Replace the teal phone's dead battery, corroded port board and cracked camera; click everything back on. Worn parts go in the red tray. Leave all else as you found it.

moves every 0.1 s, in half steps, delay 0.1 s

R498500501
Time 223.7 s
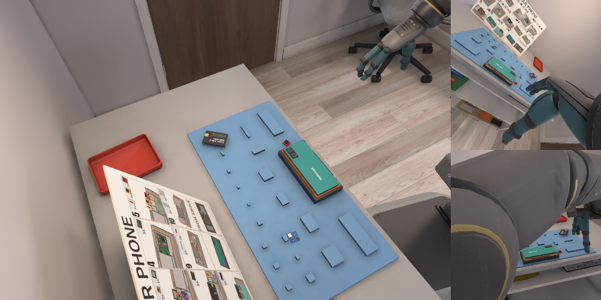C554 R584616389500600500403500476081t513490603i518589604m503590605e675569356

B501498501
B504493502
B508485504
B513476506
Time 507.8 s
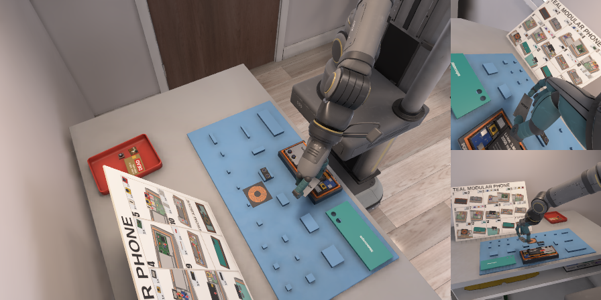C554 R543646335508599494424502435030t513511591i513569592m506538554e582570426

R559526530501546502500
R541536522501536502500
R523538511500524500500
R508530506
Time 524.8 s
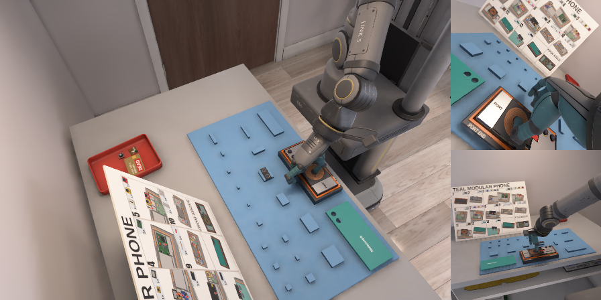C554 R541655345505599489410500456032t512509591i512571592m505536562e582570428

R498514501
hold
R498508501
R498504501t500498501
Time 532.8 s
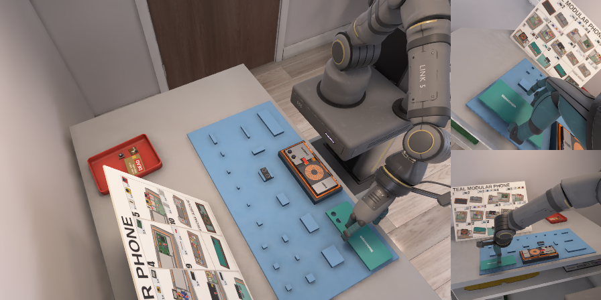C554 R564657312505599489411500455043t513501599i512578600m505536562e590578403

R498520501
R498514501
R499508503
hold
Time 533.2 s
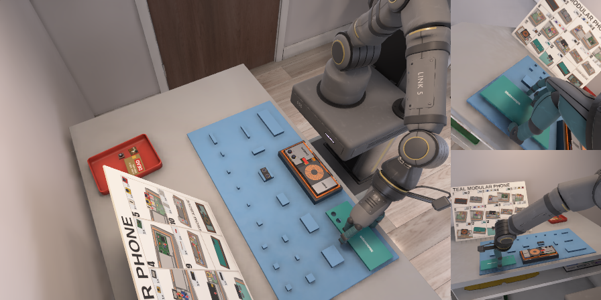C554 R564660312505599489411500455043t513501599i512578600m505536562e591578402

hold
hold
Rt499505494i500495494
Rt500505494
R498500501t500505494i500495494
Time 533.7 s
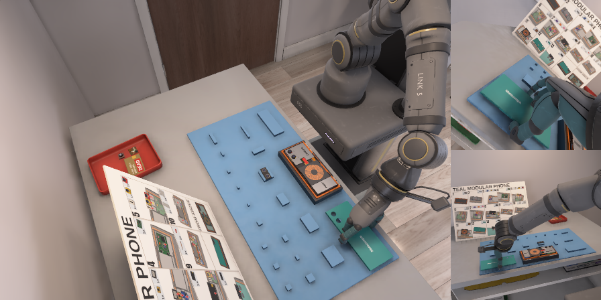C554 R564660313506599489411500455037t513505595i512574596m505536562e591578402

Rt500501503i500498502
Rt500505504i501493503m500500498
Rt500510503i501488502m500500497
Rt501512500i502487499
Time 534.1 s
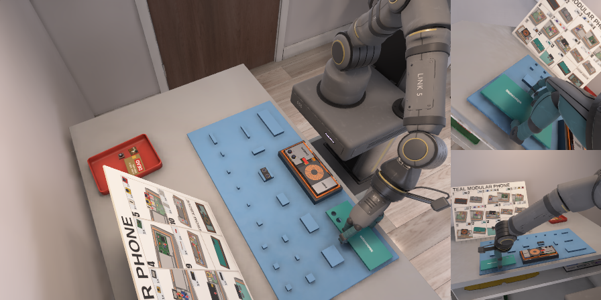C554 R564660313505599489411500455036t512506597i513573598m505536560e591578402

Rt501512499m500500497
hold
Ri501488498m500500497
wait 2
R498496501m500500498
R498492501
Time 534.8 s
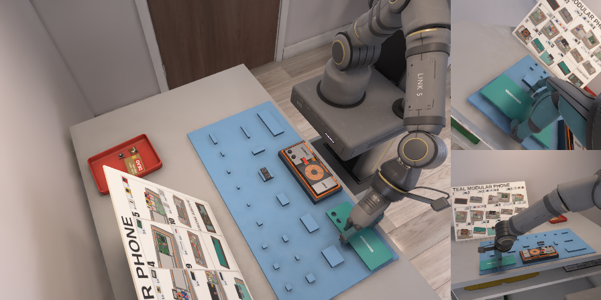C554 R564660313505599489411500455035t513506597i513572598m505536556e591578402

R498486501
R498482501m500501498
R498476501
R499470503
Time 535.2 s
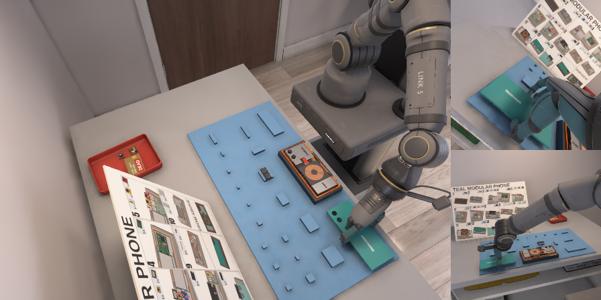C554 R564658312505599489411500455036t513506597i513572598m505537553e590578403

R499466503
R499468503
R498476501
hold
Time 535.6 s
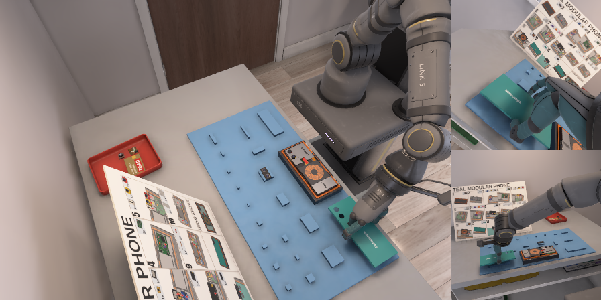C554 R564653313505599489411500455036t513506597i513572597m505537553e590577405

hold
hold
hold
R492476513
R484456529501500497500
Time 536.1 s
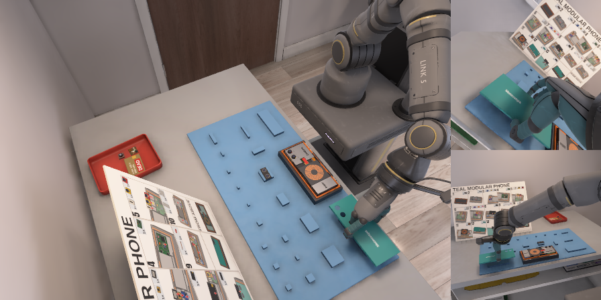C554 R564652312505599489411500455036t513506597i513572597m505537553e590576405

R468450560
R455460590502500495500
R441476613504500494500
R435488626506502494500
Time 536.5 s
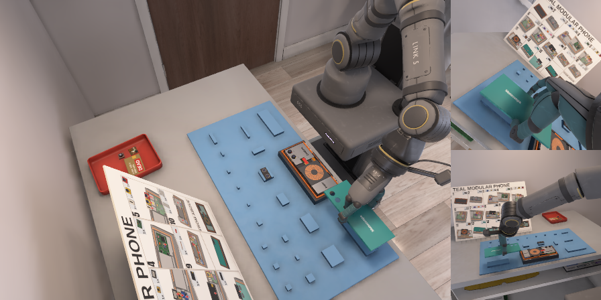C554 R559645322507599490411502455036t513506597i513572597m505537553e586572417

R435498626506502494500
R440508620506502494500
R448518602504502494500
R457528584504500494500
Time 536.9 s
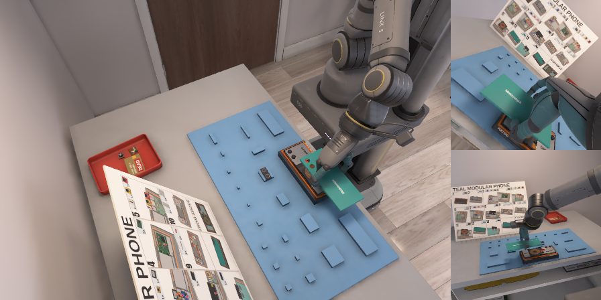C554 R549645342510599492411506456036t513506597i513572597m505537553e582570433

R471536557
R481540532
R492532513
hold
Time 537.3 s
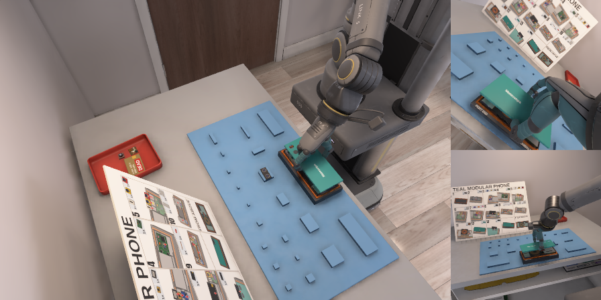C554 R544650351512599494411508456036t513506597i513572597m505537553e582570436

hold
hold
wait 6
R498504501499500498500
R498508501499500496500
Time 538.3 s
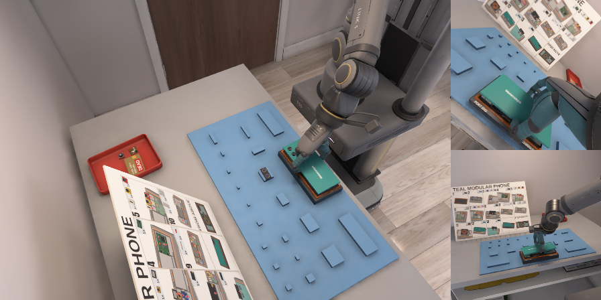C554 R544652352512599494411508456036t513506597i513572597m505537553e582570436

R498512501
R498512501
hold
R499504503
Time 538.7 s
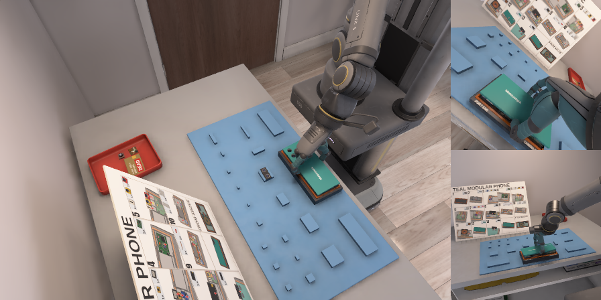C554 R544654351514599493411510456036t513506597i513572597m505537553e582570435

R502502506
hold
R502502506496502501500
R501502504493502504500
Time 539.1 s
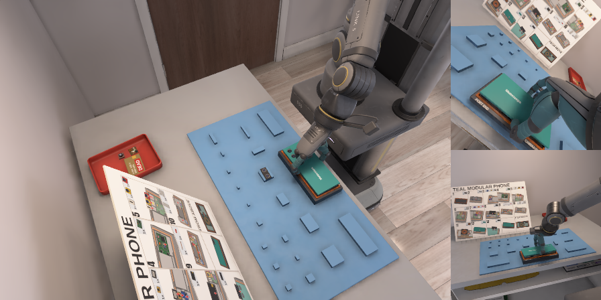C554 R544654352514599493411509456036t513506597i513572597m505537553e582570436

R501502502492502507500
R500502500492500509500
R498502501494500506500
hold
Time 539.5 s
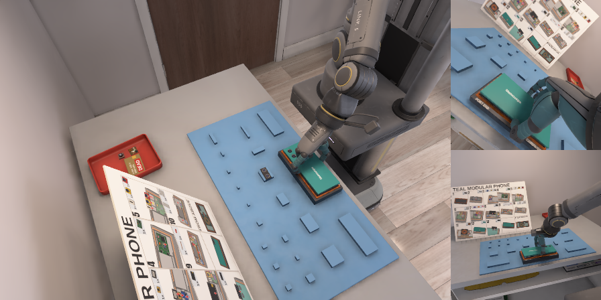C554 R545655352510599489410504456036t513506597i513572597m505537553e582570437

R498500501
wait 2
Rt501509499i500491499
R498498501t500503500i500497500
R498494501t500500501i500500501
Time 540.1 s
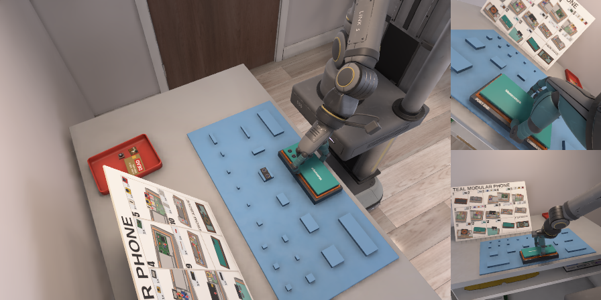C554 R545655352509599488410503456037t513506597i513573597m505537553e582570437

R497488499t500499502i501501502
R492478496t500498503i500502503
R482468491501500502500t500499503i500502504
R464468483501500504500t500497505i500503505
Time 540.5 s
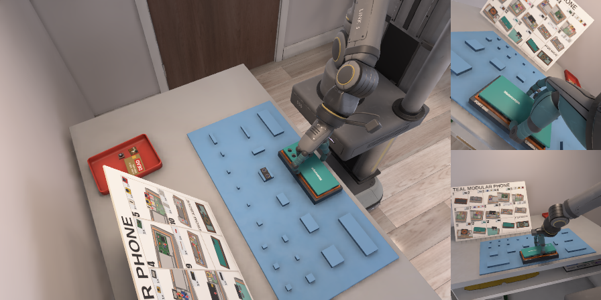C554 R544652351509599488410502456041t513503600i513576601m505537553e582570438

R452476476502500506500t500497503i500503503m500499503
R452496476t500497502m500499506
R464512481501500504500t500498500i500501500m500499506
R478520491i500501500m500500505
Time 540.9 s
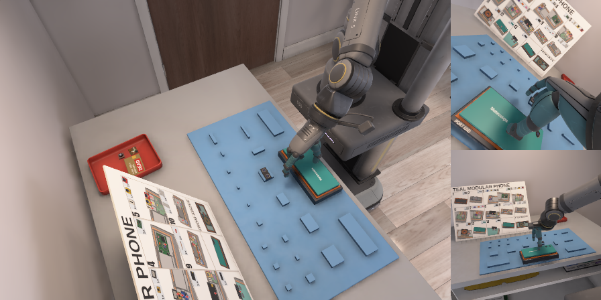C554 R537650348506599489410501456045t513500603i513579604m505536558e582570433

R490518495m500501504
R496516499t500499500i500501500
R498516501
R498518501
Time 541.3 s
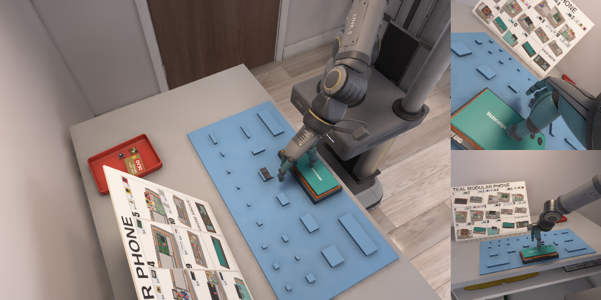C554 R536652347506599489410501456047t513498603i513580604m505537562e582570431

R498520501
R498520501
hold
R499512503
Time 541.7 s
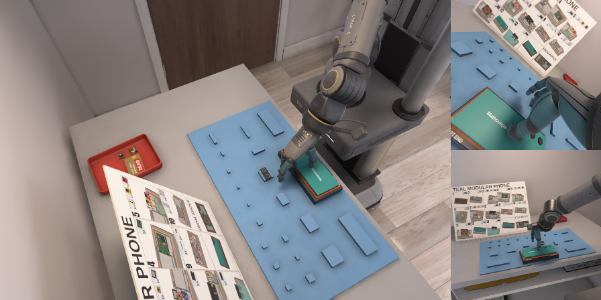C554 R536652347508599489410502456047t513499603i513580604m505537562e582570430

R499506503
R499498503t499499500
R498492501
R498490501
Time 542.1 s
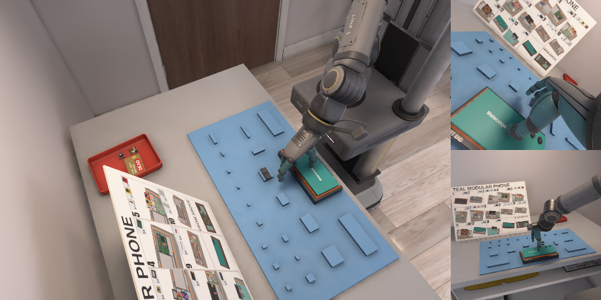C554 R536652347507599490410502456047t513499603i513580604m505537562e582570431

hold
Rt501500500
hold
hold
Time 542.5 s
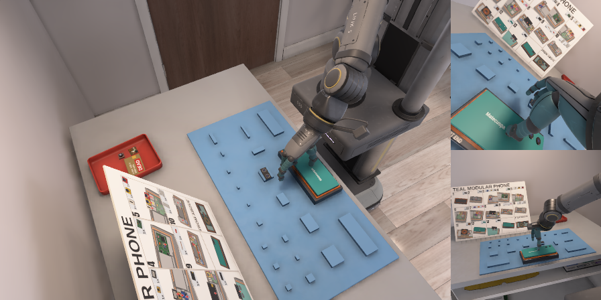C554 R536651347506599489410500456047t513498603i513580604m505537562e582570431

R479492505t500504496i500495493
R459486510t500509490i500489488
R438480515t500511488i500489489
R427480516t500511491i500490494
R427490516t500510496i501491498
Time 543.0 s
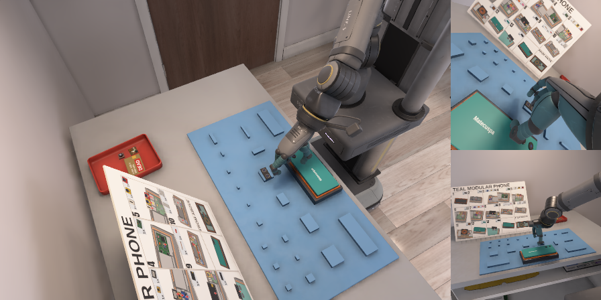C554 R529649349506599489410500456031t513509593i513567592m505537562e581570431

R435504514t501511499i501490500
R455520511t502511500i501494500
R475530507t501508500i501495500
R491524503i501495500
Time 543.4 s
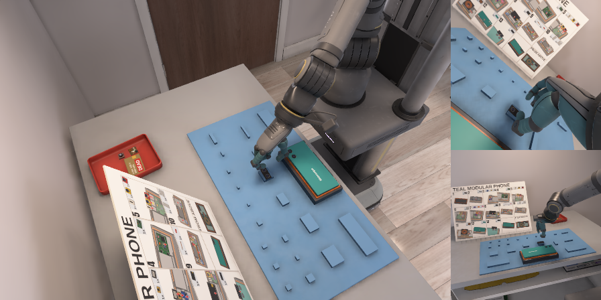C554 R520650350506599489410500456013t514522591i514558592m505537562e580570427

Rt500499500i500498500
R498506501t500497499i501495498m500500499
Rt500500499i500499500m500500501
Rt500500499i500499499m500500501
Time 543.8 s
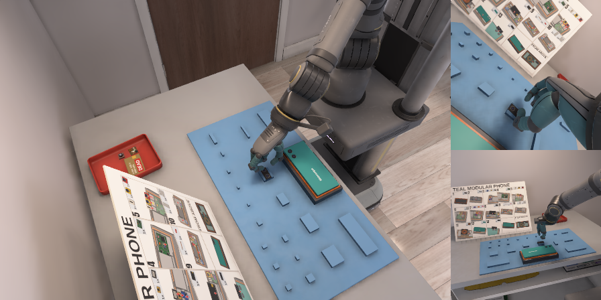C554 R519652351505599489410500456010t514522590i515553591m505537562e580570426

Rt500505499i500496499m500500499
Rt500501500i499500500m500499500
Rt500503499i500497499m500500499
Rt500500501i499502501m500500501
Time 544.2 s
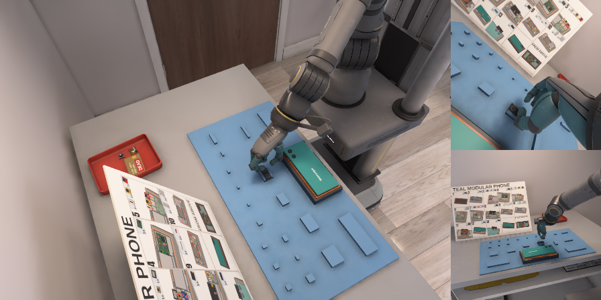C554 R519652351505599489410500456005t514526590i515551591m505536562e580570426

Rt500500501i500502501
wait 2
R498510501500504500500
R499522503500508500500
R499532503500510500500
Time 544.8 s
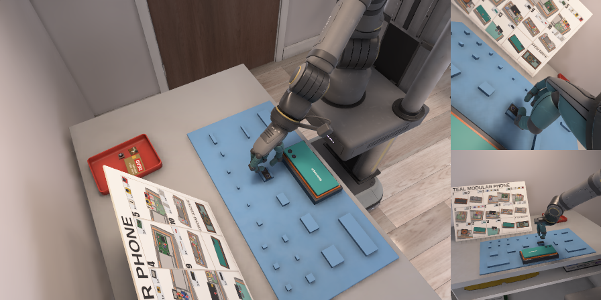C554 R519653351505599489410500457007t514525591i515553592m505537562e580570425

R498532501500510500500
R498526501
R498522501
R498514501
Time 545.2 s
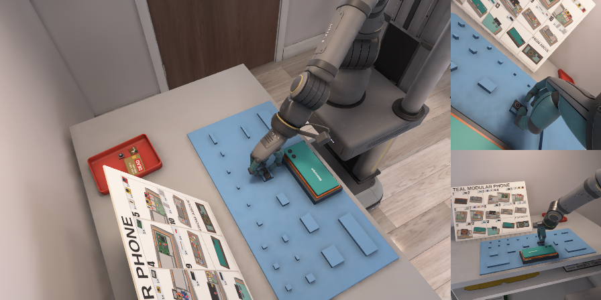C554 R519658351505599489408500462007t514525591i515553592m505537562e580571422

R498510501
hold
hold
hold
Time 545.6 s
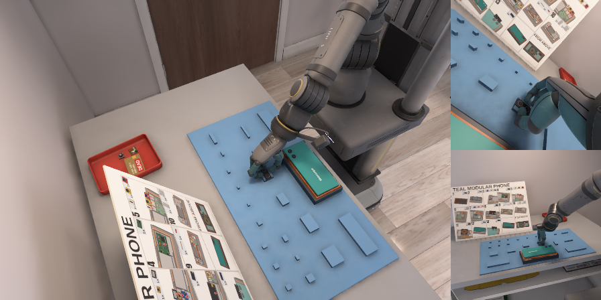C554 R519660351505599489408500462007t514525591i515553592m505537562e580571421

Rt500503500i500497500
Rt500505500i500495500
Ri500495500
Rt500499500i500499500
Rt501502498i501497498m500500499
Rt501505496i501494496m500500497
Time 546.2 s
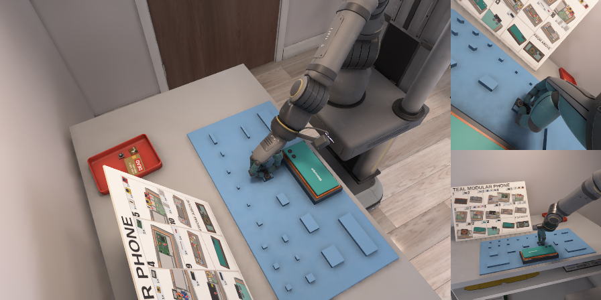C554 R519660351505599489408500462004t514527591i515551592m505537562e580571421

Rt501507496i501493496
Rm500500497
Rt501508496i502492496m500500497
hold
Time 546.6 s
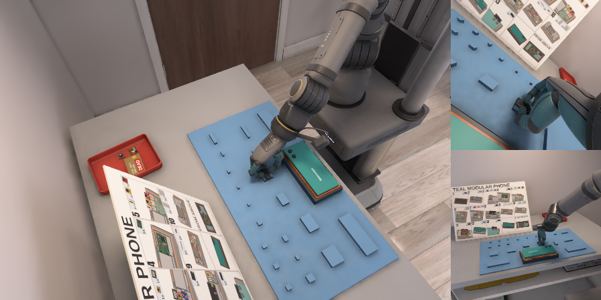C554 R519660351505599489408500462004t515527590i515550592m505537558e580571421

Rm500500497
hold
hold
R500496500m500500498
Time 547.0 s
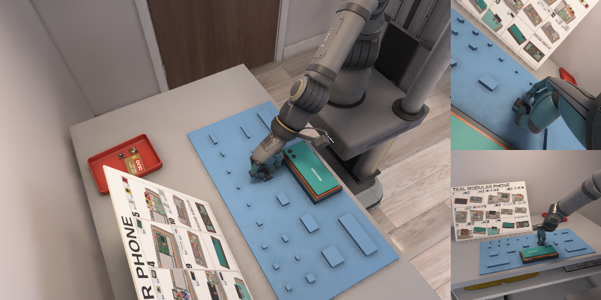C554 R519660351505599489408500462004t515527590i516550592m505537555e580571421

R501494502
R500488500
R499482503m500501499
R498476501
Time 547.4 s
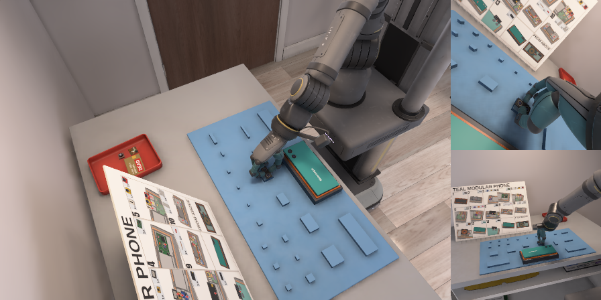C554 R519658351505599489408500462004t515527590i516550592m505537554e580571422

R498470501
R498468501
R498468501
R498478501
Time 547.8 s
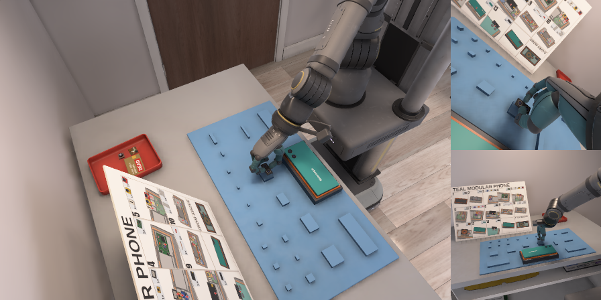C554 R519653351505599489408500462004t515527590i516550592m505538553e580570425

R500486500
hold
hold
hold
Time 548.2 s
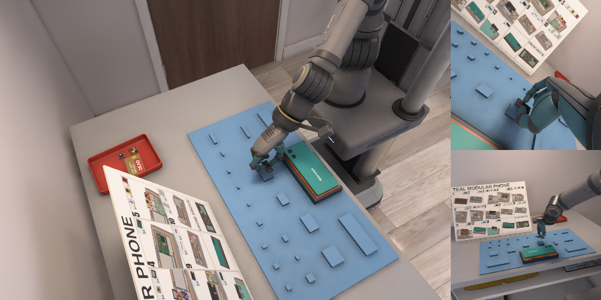C554 R519652351505599489408500462004t515527590i516550592m505538553e580570426

R506474506
R518452515
R547448532501498502500
R571466547503498503500
R581498552
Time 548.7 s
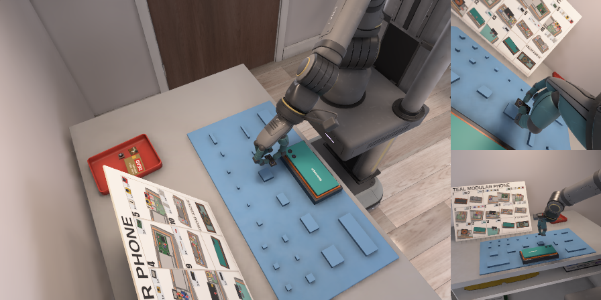C554 R523646354504599489408500461004t515527590i516550592m505538553e581570436

R571522547503498503500
R547540532503498501500
R525546519
R511534507
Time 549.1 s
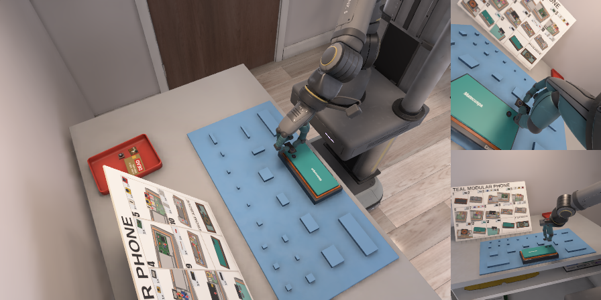C554 R534649361502599490408498460004t515527590i516550592m505538553e583570444

hold
hold
R498502501
hold
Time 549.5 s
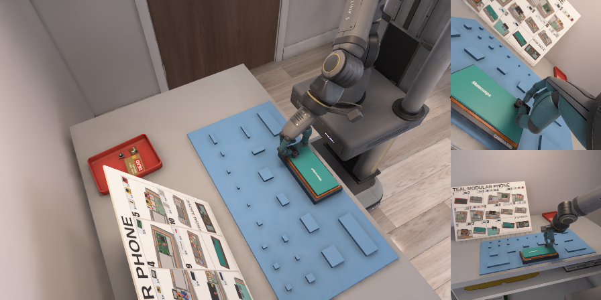C554 R535652361503600491408499460004t515527590i516550592m505538553e584570443

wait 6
R498504501
R498508501501502502500
R498512501
R498510501
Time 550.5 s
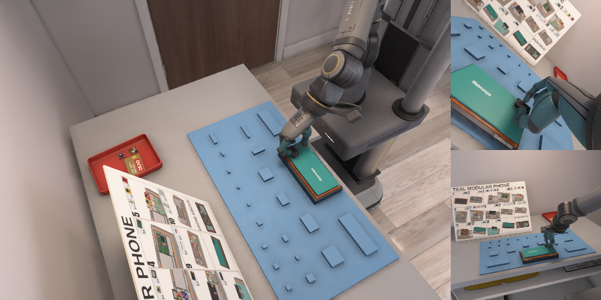C554 R535653361502600491408498460004t515527590i516550592m505538553e584570442

R498510501
R498510501
R498510501
R498510501
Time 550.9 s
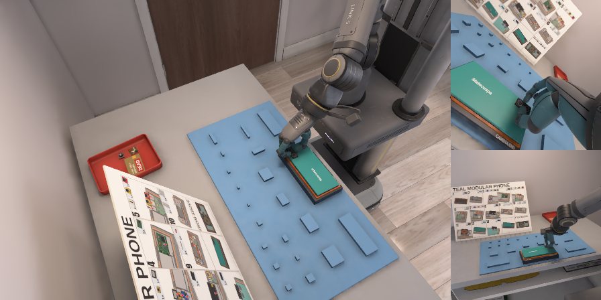C554 R535655361502600491408498461004t515527590i516550592m505538553e584570441

R498512501
R498514501
hold
hold
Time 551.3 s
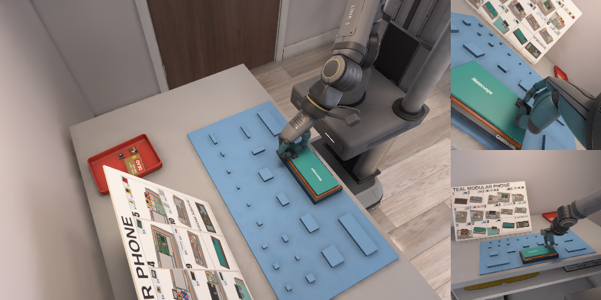C554 R535655361502600491408498461004t515527589i516550591m505538553e584570441

R498506501t502508498i500493497m500500499
R498502501
R498496501
R499494503
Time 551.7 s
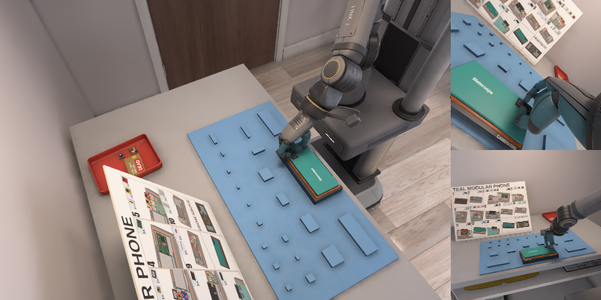C554 R535655361502600491408498461005t515527590i515550591m505538552e584570441

R499494503
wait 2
R498496501t501506497i501494497
R498494501t500502499i500498499
R498492501t500499500i500501500
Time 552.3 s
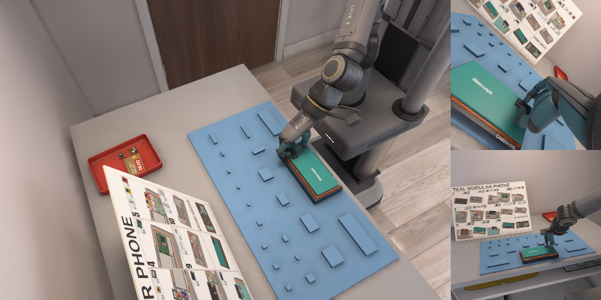C554 R535655361502600491408498461004t515527591i515550592m505538552e584570441

R498486501t500498500i500502500
R498478501t500496500i500505500m500499502
R500464500t499491500i499510500m500500505
R506446498500498500500t498487501i498514500m500500506
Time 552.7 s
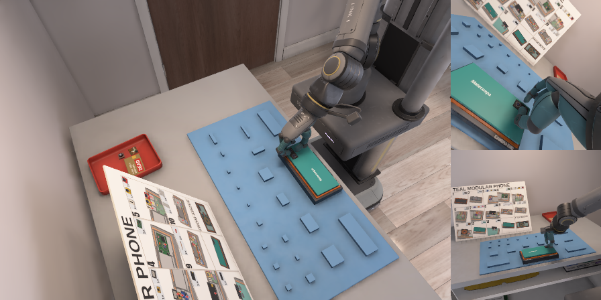C554 R535652361502600491408498461008t515524591i515553592m505537554e584570443

R511432494499496498500t498484503i498516502m500500505
R518420490499494496500t499484508i499517508m500500505e494508538
R521414488499494496500t499485511i499517512e491508537
R523414488497494497500t500486510i500514510
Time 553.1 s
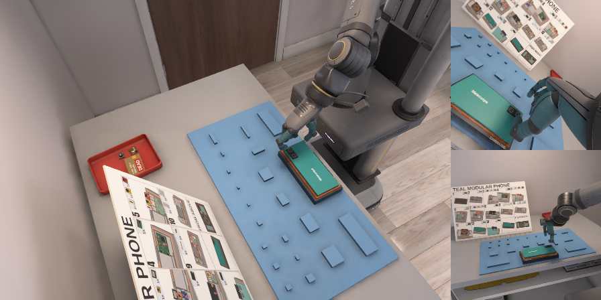C554 R537641360503600490409499459037t513506597i513574598m505537561e583571449

R521422488497496497500t501492505m500500501
R520434489499496496500t500497501
R514448491t500499500
R509466495499498498500
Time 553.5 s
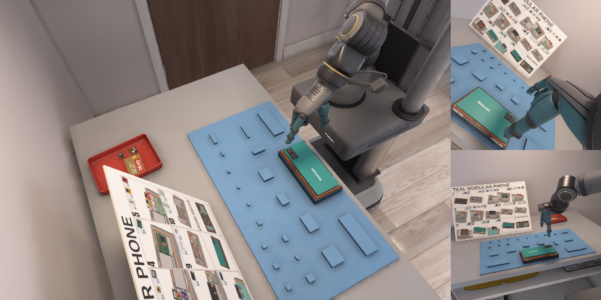C554 R541628358505599489410500457053t513495604i513585605m505537562e583572452

hold
R500494500
hold
hold
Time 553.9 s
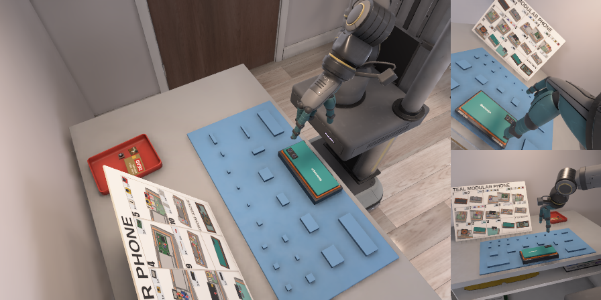C554 R542625358505599489410500456054t513494604i513585605m505537562e583572452

hold
hold
hold
R497500499
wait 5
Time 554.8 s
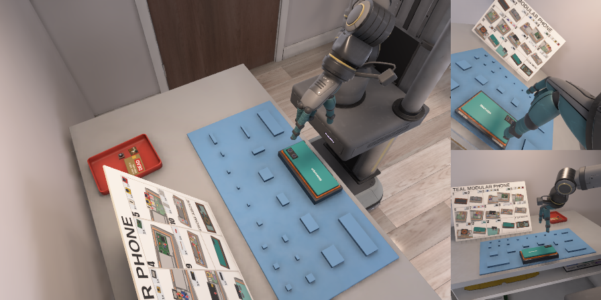C554 R542625357505599489410500456054t513494604i513585605m505537562e583572452

hold
hold
hold
hold
